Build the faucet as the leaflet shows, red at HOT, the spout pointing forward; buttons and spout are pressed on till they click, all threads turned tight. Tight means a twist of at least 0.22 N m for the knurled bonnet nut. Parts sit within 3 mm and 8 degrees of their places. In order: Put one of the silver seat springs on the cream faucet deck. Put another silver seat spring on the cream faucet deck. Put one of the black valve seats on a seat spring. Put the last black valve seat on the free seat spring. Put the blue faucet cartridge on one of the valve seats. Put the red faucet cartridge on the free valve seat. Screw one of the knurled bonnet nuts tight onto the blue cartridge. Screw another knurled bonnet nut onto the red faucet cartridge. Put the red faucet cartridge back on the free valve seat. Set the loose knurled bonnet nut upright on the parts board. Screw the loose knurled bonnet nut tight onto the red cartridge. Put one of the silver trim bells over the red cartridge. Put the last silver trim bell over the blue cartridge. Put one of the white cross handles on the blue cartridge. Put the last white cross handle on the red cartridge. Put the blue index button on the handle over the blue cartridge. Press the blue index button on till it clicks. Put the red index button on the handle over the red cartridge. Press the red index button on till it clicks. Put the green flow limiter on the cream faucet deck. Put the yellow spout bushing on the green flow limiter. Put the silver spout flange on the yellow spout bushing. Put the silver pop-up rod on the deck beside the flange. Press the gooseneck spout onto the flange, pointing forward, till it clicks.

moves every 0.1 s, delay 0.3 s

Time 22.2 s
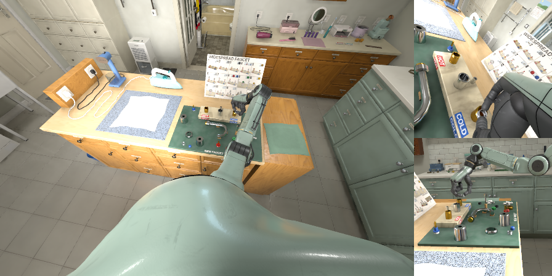C556 R547668418500600499454501589006t522537629i524571631m508553578r486550569e530626317

hold
hold
hold
R500503500498500499500
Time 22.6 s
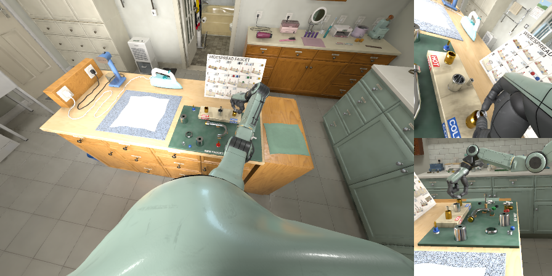C556 R547669420500600500455500589006t522537629i524571631m508553578r486551569e530625318

R500505501496500497500
R500505501
R499504501
R500503500
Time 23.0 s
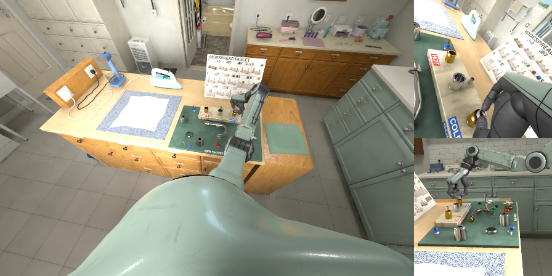C556 R548670420502600497455504589006t522537629i524571631m508553578r486551569e530624319

hold
R500501500
hold
Ri500498499
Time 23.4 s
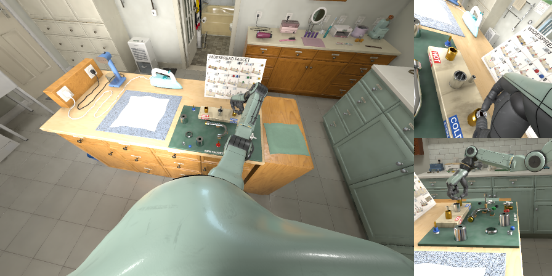C556 R548671420503600496455504589006t522537629i524571631m508553578r486551569e530624320

Rt500501500i500499500
R500502500t500499500i500501500
R500502500499500500500
Rt500499499i500502500
R499501500t500499500
R499500500t500498500i499503501
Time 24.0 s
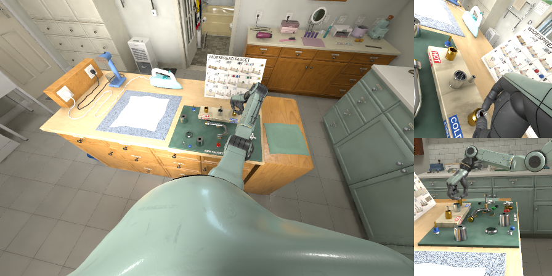C556 R548672420503600496455504589007t522536629i524571630m508553578r486551569e530623320

R500499500t500498500i499503501
R500498500i499504501
Rt500501500
Rt500502500i500502500m500499503r500499503
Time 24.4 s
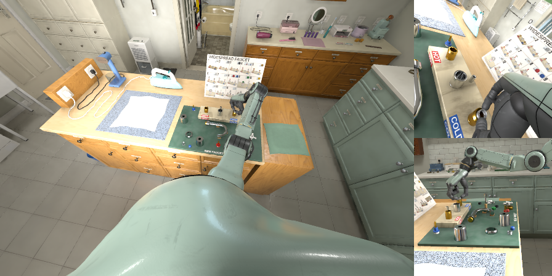C556 R547671420503600496455505589010t522534629i524572630m508553578r486551569e530623320

Rt500503500m500499507r500499506
Rm500500507r500498507
R499499499t500499500i499502500m500500507r500499506
R493497495t500497500i499503500m500500505r500499505
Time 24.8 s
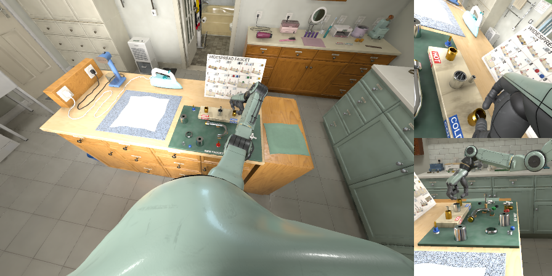C556 R547671420503600495455505589011t522535629i524576631m508553579r486550570e530623320

R484495490501500500500m500500504
R474494484i500501500
R466495478r500500501
R460497474500500501500
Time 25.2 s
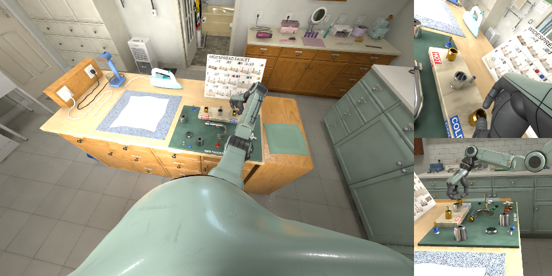C556 R545670418503600496455505589012t522534629i523578631m508552588r486548578e527627317

R457498472
R457499472500500501500
R457499472
R456500472
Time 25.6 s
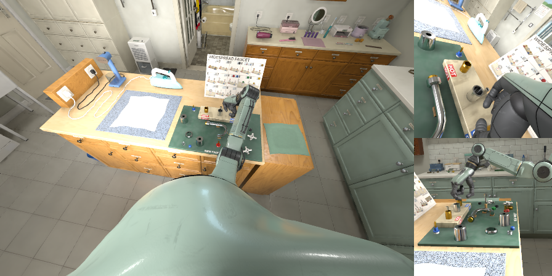C556 R530668408502600498455503589014t522533629i523579631m508552589r486548580e518640307

R457501472
R457502472500500501500
R456503472
R457504472
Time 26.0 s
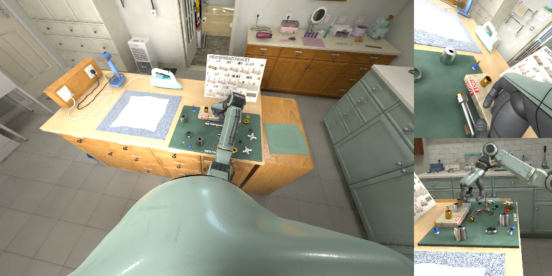C556 R511668396502600498455503589014t522533629i523579631m508552589r486548580e509650297

R457504472
R457506472500500501500
R458508473
R459511473
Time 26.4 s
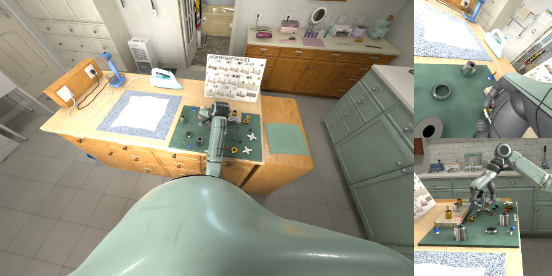C556 R492669384502600499455502589014t522533629i523579631m508552589r486548580e500656285

R460514474500500501500
R465518477
R472520482501499501500
R483519489
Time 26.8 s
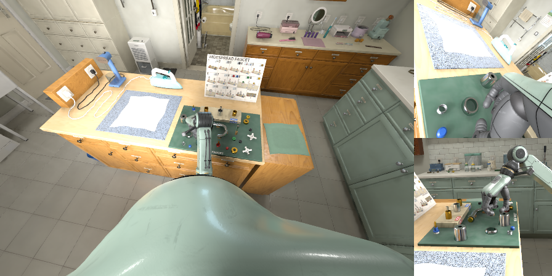C556 R473673371501600499455501590014t522533629i523579631m508552589r486548580e494661272

R492516495
R498511498
R500506500
hold
